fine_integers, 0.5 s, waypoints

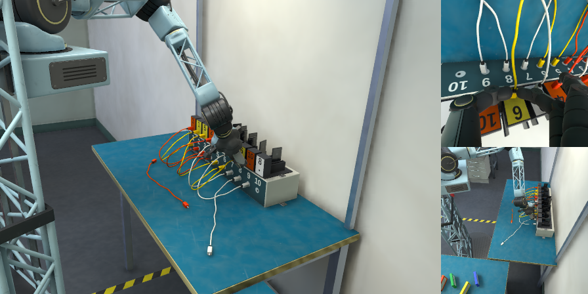R 693 -141 935, 58 11 -81, 24 92 30, 6, tips 0 -16 159, 30 97 175, 0 13 161, -30 96 175. Camera -369 -868 1493, 74 56 -37, 61 -79 4
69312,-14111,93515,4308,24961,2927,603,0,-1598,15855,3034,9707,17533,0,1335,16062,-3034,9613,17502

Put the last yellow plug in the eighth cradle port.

70391,-14178,93482,3956,24950,3015,0,0,-197,14948,3034,9512,17619,0,-902,14621,-3034,9565,17548
